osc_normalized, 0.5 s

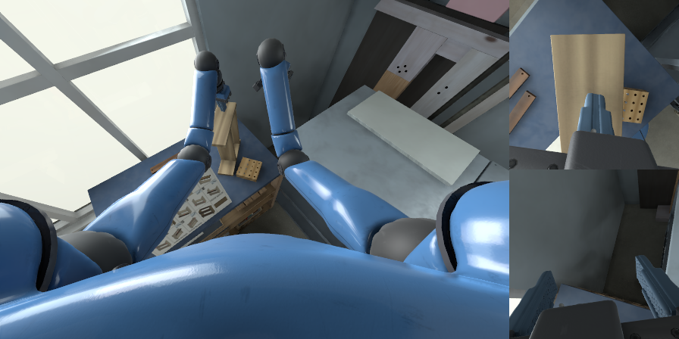R 752 -121 1329, 71 -24 -66, -49 -84 -23, 94. L 709 114 1194, 19 -7 -98, -36 -93 0, 0. Base. Head -2 62. Camera 95 -3 1742, 47 -2 -88, -4 -100 0

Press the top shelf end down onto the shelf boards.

[0.000, 0.000, 0.000, 0.000, 0.000, 0.000, -1.00, 0.002, 0.015, -0.205, 0.000, 0.000, 0.000, 1.00, 0.000, 0.000, 0.000, 0.000, 0.000]
